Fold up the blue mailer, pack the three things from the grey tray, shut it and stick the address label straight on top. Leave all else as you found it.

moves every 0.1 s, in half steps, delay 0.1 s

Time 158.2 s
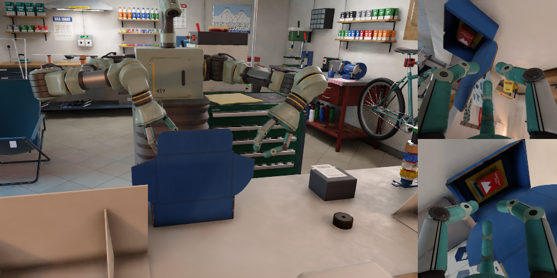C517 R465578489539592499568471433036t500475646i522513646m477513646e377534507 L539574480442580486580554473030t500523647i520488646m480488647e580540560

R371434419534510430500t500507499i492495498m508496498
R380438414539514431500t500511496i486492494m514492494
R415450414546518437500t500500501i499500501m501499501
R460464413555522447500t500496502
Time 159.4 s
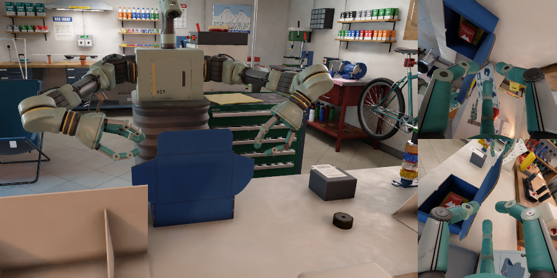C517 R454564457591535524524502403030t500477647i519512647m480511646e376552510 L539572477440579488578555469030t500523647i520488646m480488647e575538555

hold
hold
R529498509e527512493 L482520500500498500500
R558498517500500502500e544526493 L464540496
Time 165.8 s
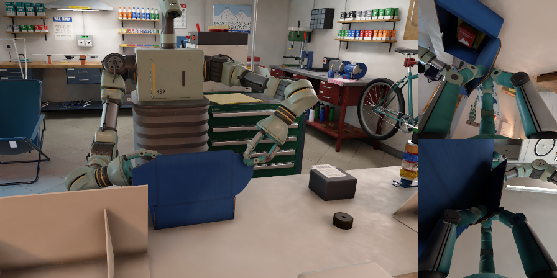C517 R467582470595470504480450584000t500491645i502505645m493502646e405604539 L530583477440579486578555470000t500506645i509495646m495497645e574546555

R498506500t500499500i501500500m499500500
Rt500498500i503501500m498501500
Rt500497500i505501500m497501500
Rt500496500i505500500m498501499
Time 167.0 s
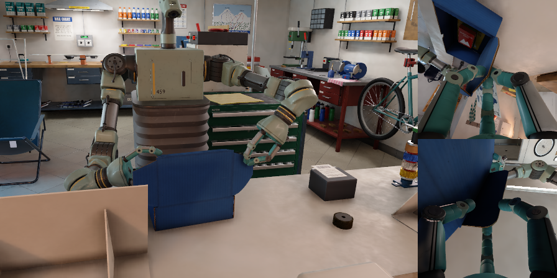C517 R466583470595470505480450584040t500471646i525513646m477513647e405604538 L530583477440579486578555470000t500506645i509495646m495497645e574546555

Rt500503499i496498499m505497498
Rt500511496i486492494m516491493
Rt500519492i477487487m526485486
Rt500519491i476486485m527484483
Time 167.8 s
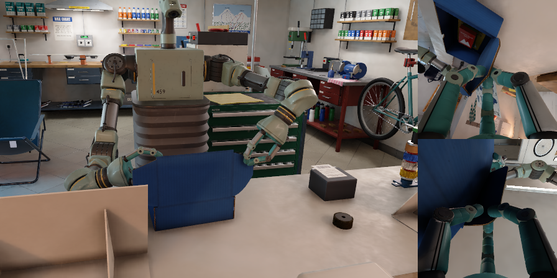C517 R466583470595470505480450584021t500481645i514507644m483511646e405604538 L530583477440579486578555470000t500506645i509495646m495497645e574546555

R493484520540500511500i501501500
R481476523561500514500m499498500
R468474522572500515500i499499500m502497500
R448470513576500516500m504497499
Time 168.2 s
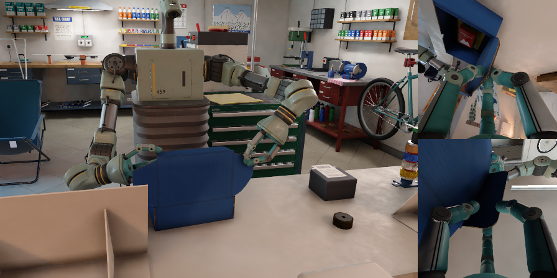C517 R466582472597474500483437576035t500477647i520512647m474515648e401606542 L530583477440579486578555470000t500506645i509495646m495497645e574546555

R427470506576500516500m505496499
R403468499569498520500m505496498
R384464496558496525500m504498499
R400466486534490539500m502500499
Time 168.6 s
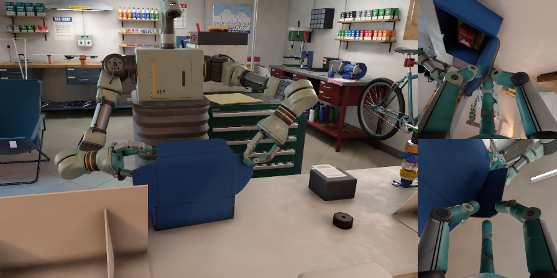C517 R457578473599485492490411545031t500477647i520511647m478511647e387606545 L530583477440579486578555470000t500506645i509495646m495497645e574546555

R434470473513484552500
R469474464495476563500
R489478457484472568500
R497480455480470571500
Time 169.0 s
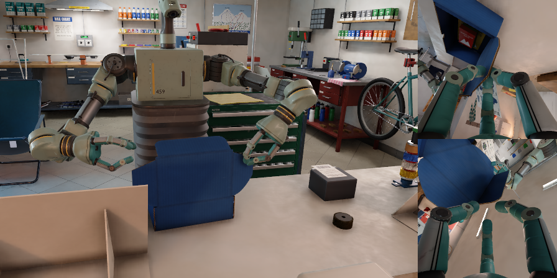C517 R444574470600509498509406533030t500477647i520511647m480511647e370593535 L529582477440579486578554470000t500506645i509495646m495497645e574546555

R500480457478470571500
R500480459478472571500
R500480459478472571500
R502480458478472571500
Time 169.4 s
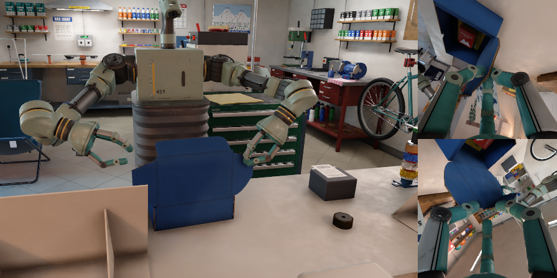C517 R444573463589544511535418546030t500477647i520511647m480511646e371572520 L530583477440579486578555470000t500506645i509495646m495497645e574546555

R504480460478470571500
R503482468483478556500
R502486483488486536500
R499492494
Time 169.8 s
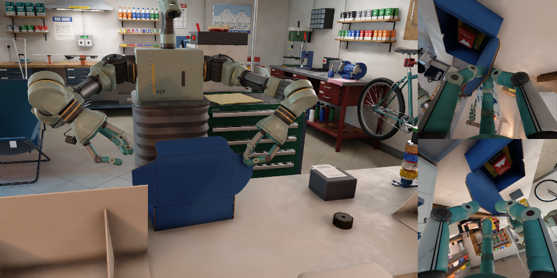C517 R444572456565574516553440560030t500477647i520511647m480511646e380553508 L530583477440579486578555470000t500506645i509495646m495497645e574546555

hold
hold
hold
R522518488498492499500
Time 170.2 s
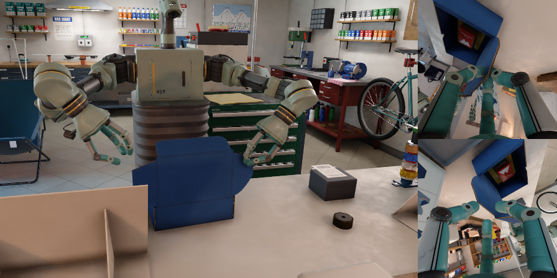C517 R444571455559579516555446563030t500477647i520511647m480511646e382550507 L530583477440579486578555470000t500506645i509495646m495497645e575546555

R544540477495484497500
R561562481495484497500
R560566493
R543550506
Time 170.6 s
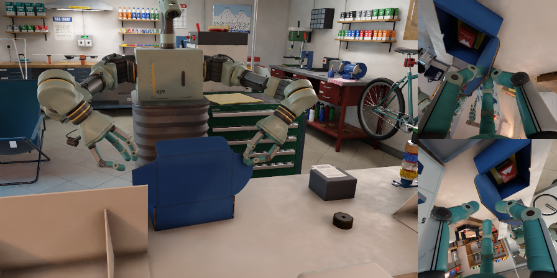C517 R448576452559579518551446567030t500477647i520511647m480511646e390550506 L529583477440579486578555470000t500506645i509495646m495497645e575546555

R523528509
hold
R501500506498500500500
hold
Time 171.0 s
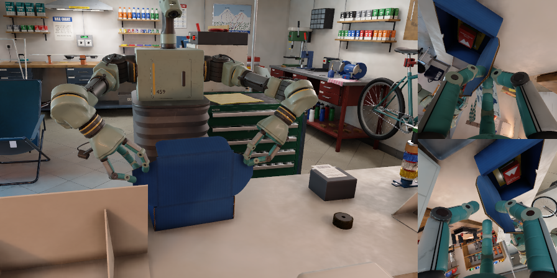C517 R454583453559579519550447568030t500477647i520511647m480511646e394554506 L530583477440579486578555470000t500506645i509495646m495497645e575546556

hold
R499498504t500505500i496498500m504498500
R498498507t500506500i495497500
Rt500506500i495497500m504498500
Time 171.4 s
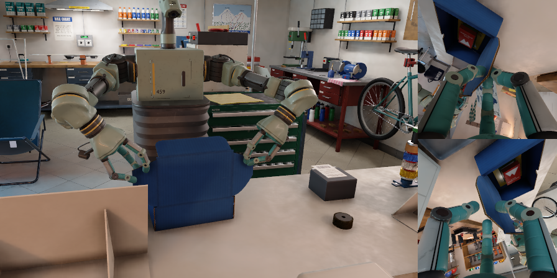C517 R454583453559579518550447569028t500478647i519511647m481511647e394554506 L530583477440579486578555470000t500506645i509495646m495497645e575546555

R496496507t500506500i495497500m504498500
R496496507t500506500i495497500m504498500
Rt500506500i495497500m504498500
R498498509t500506500i495497500m504497500
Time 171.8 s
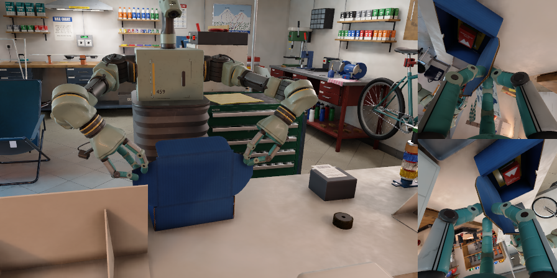C517 R454583453559579518550447569015t500486647i513507647m486508647e393555506 L530583477440579486578555470000t500506645i509495646m495497645e575546555

R498498509t500506500i495497500m504497500
Rt500501499m505497500
Rt500500499i499500499m505498500
R499496504m505497500
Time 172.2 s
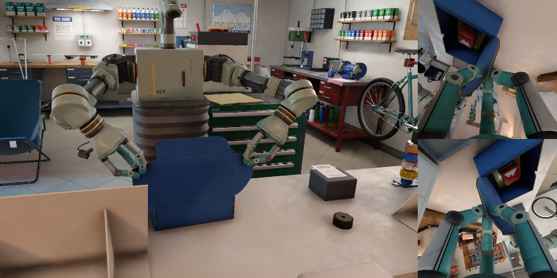C517 R454583454559579518550447569005t500490648i510505648m490505647e392555506 L530583477440579486578555470000t500506645i509495646m495497645e575546555

Rt500502499i497499498m504498499
Rt500510495i485492492m511494493
Rt500518490i475486483m521490484
Rt500523485i469482475m527486476
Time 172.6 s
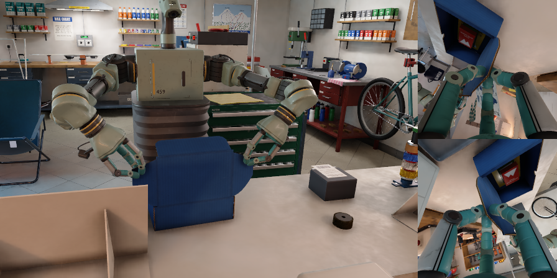C517 R454583454559579518550447569002t500491646i509505647m493503647e392555506 L530583477440579486578555470000t500506645i509495646m495497645e575546555

Rt500516490i476486483m520491485
Rt500514492i479486485m519491487
R497494505
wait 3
R493496514502524500500 L493498514500476500500
R490496527506550501500e441548527 L488498526500450500500
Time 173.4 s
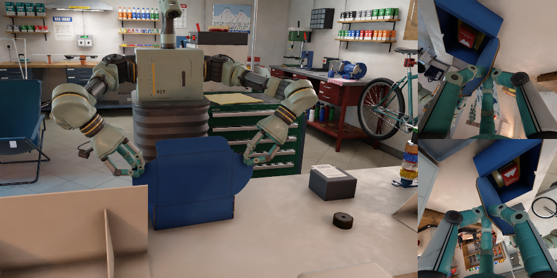C517 R454583454559579518550447569000t500492646i508505647m494502646e392555506 L530583477440579486578555470000t500506645i509495646m495497645e575546555

R492496541508572500500e418568543 L480498536500428502500
R494494551510584498500t500517490i475486482m521489484 L473496540503418505500
R500494551511586493500t500520488i472485479m523488481 L468496537504416509500
R508496550512588491500t500522486i470484476m525487479 L464498529505416511500
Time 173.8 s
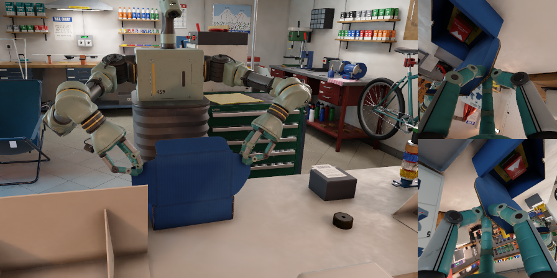C517 R452583458561579503568446549000t500492646i509504647m495502645e381563512 L528583480447579470584554495000t500506645i509495646m495497645e582547565

R518498547512588489500 L458500523503416514500
R524500546511588487500e470536530 L455500517502414516500
R527500543509588485500e489536523 L452500514500414518500
R532498539508588484500 L451500510498414519500
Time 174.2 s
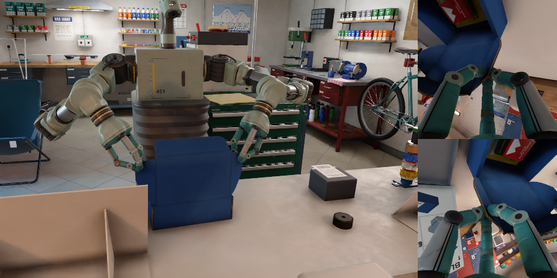C517 R453583464559577478580441511000t500492646i508504647m494501645e371570518 L524583484461577450574559532000t500506645i509495646m495497645e587546571

R535500535508588484500 L450504506496418517500
R539502532506586482500 L449508502490422517500
R532510537493576479500 L453516510479432514500
R524522548475564475500 L455528519465446509500
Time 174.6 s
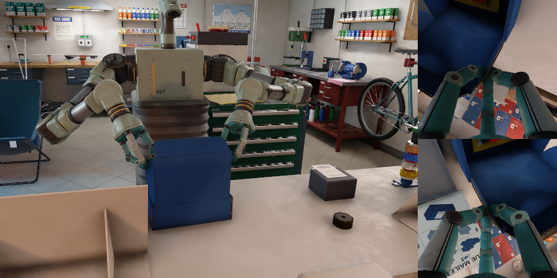C517 R457583468549574455572436472000t500492646i508504647m494501645e372574520 L518583485479574436548565559000t500506645i509495646m494498645e584547567

R510538557457540476500m526488478 L465542535451466502500
R497552565443518477500i470483475e478626612 L471556548441486494500
R489562564436500481500e461636652 L478566555437500487500
R486568561431494486500m526488479e456636682 L483572556436506483500
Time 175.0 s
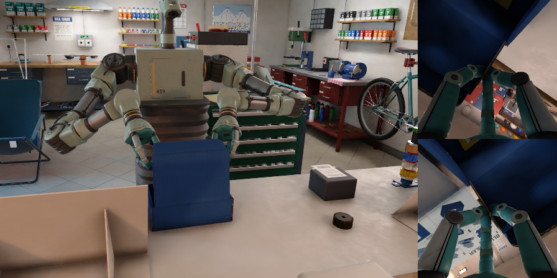C517 R459587475542559431554423467000t500493646i509504647m494501645e374586527 L513587489495558418533578553000t500505645i509494647m494498645e580559566

R487572555431492488500e465624700 L486576553436506481500
R489576548429494489500e483608708 L489580546436506481500
R492570541440496492500e498584686 L489574538444506483500
R495552530458496496500e505554629 L490554525464504486500
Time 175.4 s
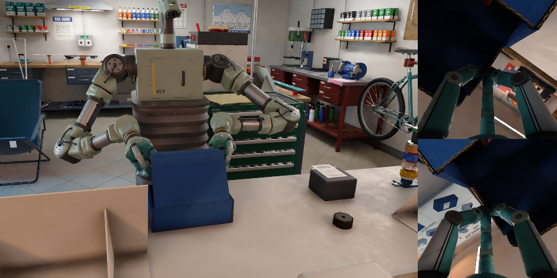C517 R457596482547528416547412497000t500493646i509504647m494500645e368606555 L511596496497527404541588524000t500505645i509494647m494498645e578578578

Re507526568 L493532514
L495516505493502496500
hold
hold
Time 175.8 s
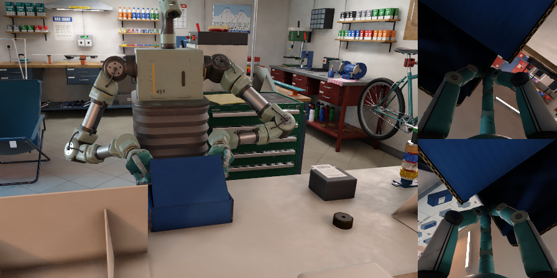C517 R456602486549511413545412514000t500492646i509504647m494500645e369612571 L511601499497511401546588509000t500506645i509494647m494498645e576584584

hold
hold
Rt500512493i482490488m515493490
Rt500501499i498499499m502499499
Rt500499500i501501500m499501500
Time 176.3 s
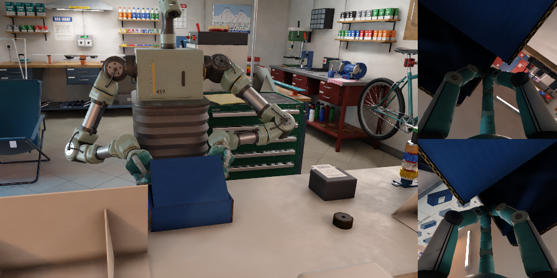C517 R456602486549511413545412514000t500492646i509504647m494500645e369612572 L511602499497510401546588508000t500506645i509494647m494498645e576584584

Rt500498500i502501500m498502500
Rt500497500i503502500m497502500
Rt500493500i506504499m494504500
Rt500483500i512508499m487510501
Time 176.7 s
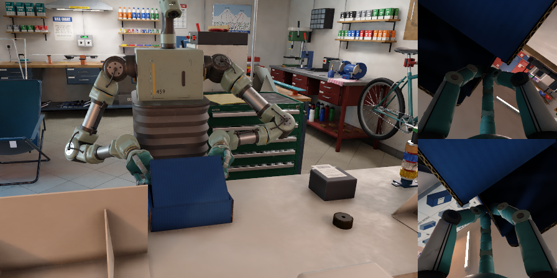C517 R456602486549511414545412514006t500489646i511505648m491502645e369612572 L511602499497510401546588508000t500506645i509494647m494498645e576585584

Rt500480499i511507499m484513501
Rt500483499m485513501
R499498502t500489499m489510500
Rt500495500i501501500m497503500 L498502500
